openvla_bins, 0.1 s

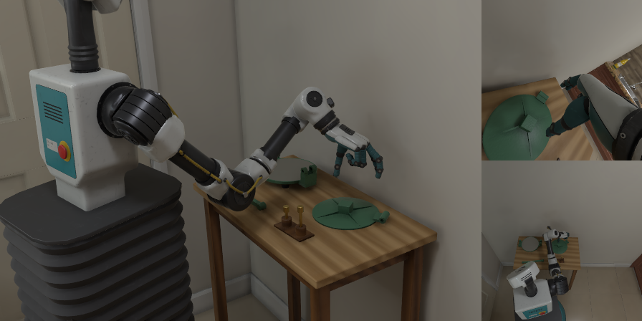R 307 31 1601, 14 95 29, 90 0 -44, 96, tips 15 -10 124, 24 102 125, 6 104 125, -10 40 68, -21 39 60. Base. Camera 810, -6 -92 -39

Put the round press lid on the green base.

126 134 134 130 129 129 201 128 130 128 128 127 128 128 126 128 128 128 128 128 128 128 128 128 128
